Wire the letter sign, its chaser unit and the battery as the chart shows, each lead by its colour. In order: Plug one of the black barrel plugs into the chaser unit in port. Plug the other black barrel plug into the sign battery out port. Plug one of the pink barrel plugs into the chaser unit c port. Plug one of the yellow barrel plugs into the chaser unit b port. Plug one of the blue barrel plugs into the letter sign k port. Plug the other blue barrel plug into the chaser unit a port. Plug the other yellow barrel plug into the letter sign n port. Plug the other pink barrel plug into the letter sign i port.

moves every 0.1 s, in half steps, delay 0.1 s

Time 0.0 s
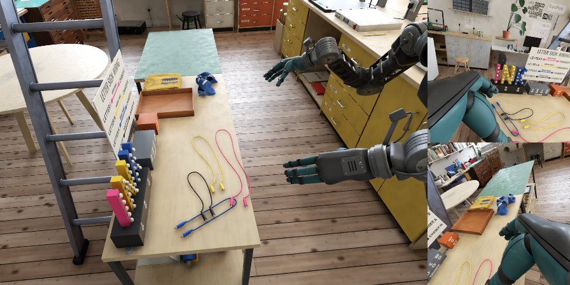C541 R553626490427561470477519595096t515488623i521606624m504606625r487607622e665644508 L551611356477573564596506528096t515512623i521394624m504394625r487393622e642642298

hold
Rm500498500
Ri498500500m500481499r500489501
Ri496500500m500456485r500458494
Ri495500500m502446462r502437467
Rm502461457r503451448
Ri498500500m502484471r502480459
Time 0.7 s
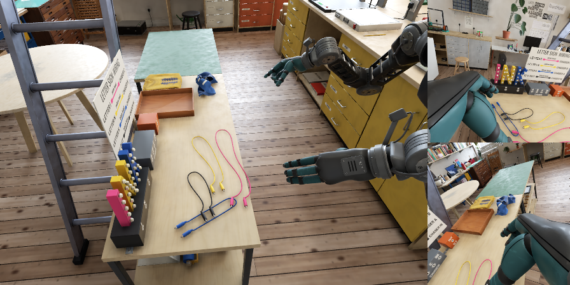C541 R553626490427561470477519595076t515488623i516605624m505552598r489548601e665644508 L551611356477573564596506528096t515512623i521394624m504394625r487393622e642642298

Rr501497481
Rm500499494r500499493
Rm500500495r500501495
B503500504
B510500514
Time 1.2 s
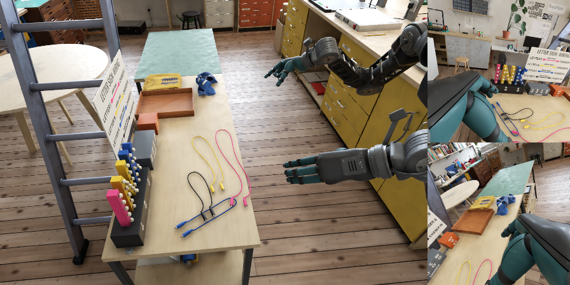C541 R553627490427562470477519595072t515488623i515606624m506544574r490540567e664644508 L551611355476573564596506529096t515512623i521394624m504394625r487393622e642642298

B520500529
B530500543
B539499556
B545496565
B550494572
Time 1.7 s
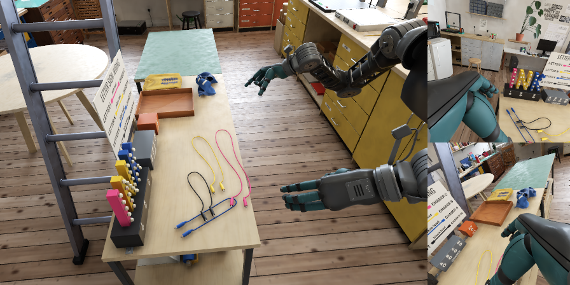C541 R524627466433561458461519590072t515488623i515606624m506544574r490541566e630644503 L544611333466573559590506544096t515512623i521394624m504394625r487393622e643642292

B553492575
B553488576
B550485574
B545485569
B539485560
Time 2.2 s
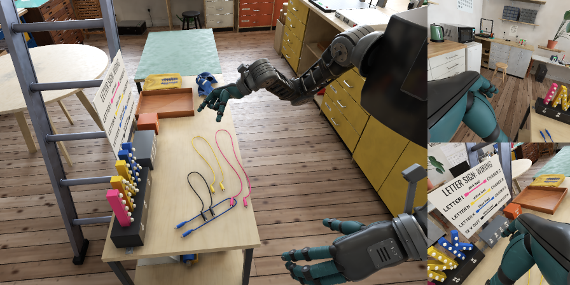C541 R482626425446562442439519577072t515488623i515606624m506544574r490541566e576644488 L538611302451573548575506566096t515512623i521394624m504394625r487393622e644642289

B531485549
B522488536
B513493522
hold
hold
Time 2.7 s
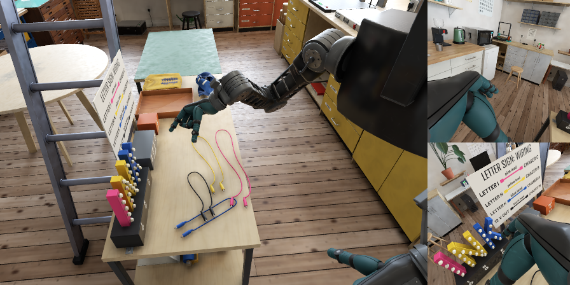C541 R468626406454561436430519569072t515488623i515606624m506544574r490541566e554644480 L537611290446573542566506575096t515512623i521394624m504394625r487393622e645642289

hold
hold
hold
hold
hold
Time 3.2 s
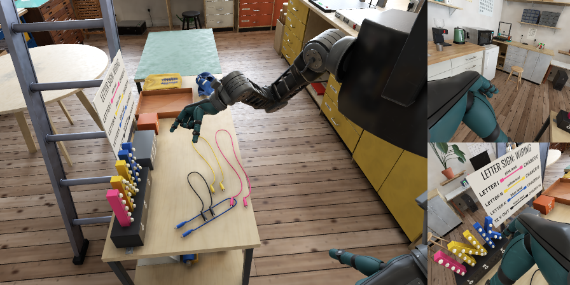C541 R469626406454561436430519569072t515488623i515606624m506544574r490541566e554644480 L538611291446573542566506574096t515512623i521394624m504394625r487393622e645642289

R506522494505490497500t500508502i500493502
R513546486511478496500t500512502i500489502
R519572477519468493500t500513501i500487501
R524590470524460493500t500510498i500489495e513478539
R528604465528454496500t500509493i500490490e508472542
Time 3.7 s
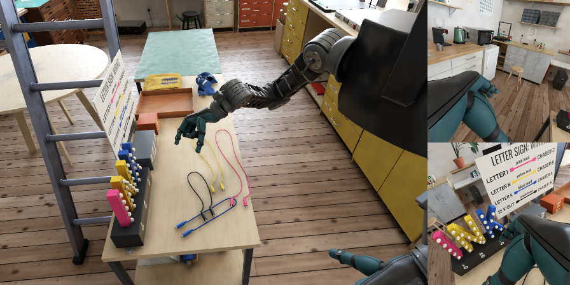C541 R473641402470571437418514555049t515503624i515589625m506544574r490541566e558641486 L538611291446573542566506574096t515512623i521394624m504394625r487393622e645642289

R533612460530452499500t500511485i501488483e501472534
R534616459531450501500t501510484i501490487e493476525
R533616458530448504500t501511489i501490493e484480516
R533618460531446510500t501511495i501490498e475482510
R531614461531444514500t501510499i501495500
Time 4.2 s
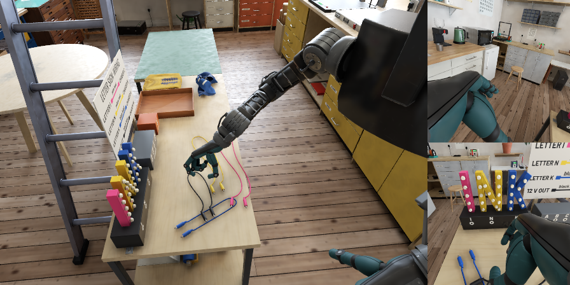C541 R482668393493586449402503520025t517519607i517573608m506544574r490541566e556636491 L538611291446573542566506575096t515512623i521394624m504394625r487393622e645642289

R526598469528446516500t501508500i501495500
R517578478523452516500t499500500i500498500
R509552488518462515500t500502498i501492497m500500498r500500498
R503530494511474512500t500500499i500498500m500500501r500499500
R501512497t501503500m500500501
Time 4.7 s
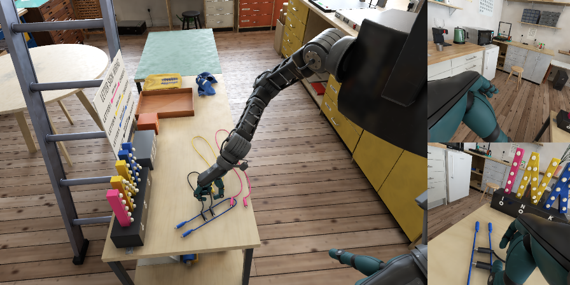C541 R487690387497595469404489476011t517527606i518564606m506543573r490540565e549633491 L538611291446573542566506575096t515512623i521394624m504394625r487393622e645642289

R500504500501496502500t501506499i501495499m500500499r500500499
R500500500t500501500i500500501m500501500r500501500
Rm500500501
R499502498t500498501i499503501m500500501r500500501
R503518494500496500500
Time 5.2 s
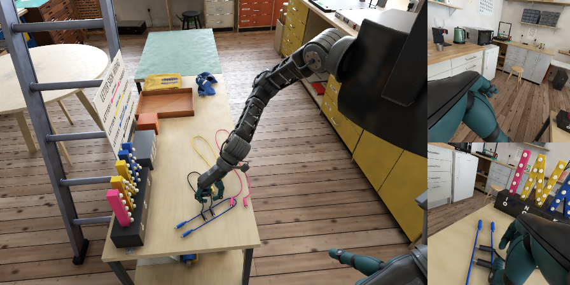C541 R487691387497595469404488474010t517529606i518564608m506544574r490541566e549633491 L538611291446573542566506574096t515512623i521394624m504394625r487393622e645642289

R505534488500490500500
R505540485499488498500
R503536489499490498500
R503528494
R501522497e499504494
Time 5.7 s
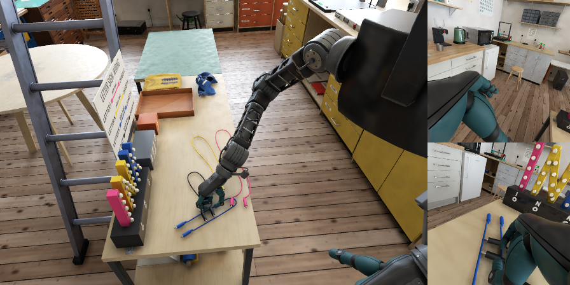C541 R488699384500595469406489466010t518529606i518565608m506544574r490540566e549635489 L538611291446573542566506575096t515512623i521394624m504394625r487393622e645642289

R502512499
hold
hold
hold
hold
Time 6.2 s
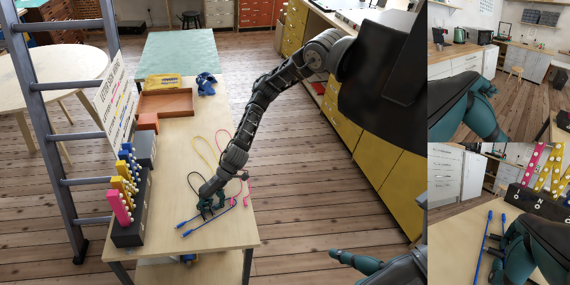C541 R488701384500595469406489466010t518529606i518565608m506544574r490540566e549636488 L538611291446573542566506574096t515512623i521394624m504394625r487393622e645642289

hold
R499502498
R498504497
hold
hold
hold
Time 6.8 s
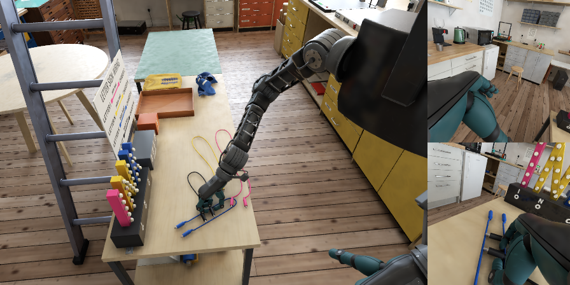C541 R488702384500595469406489466010t518529606i518565608m506544574r490540566e549636487 L538611291446573542566506574096t515512623i521394624m504394625r487393622e645642289

hold
hold
R500502500
R501504502
hold
hold
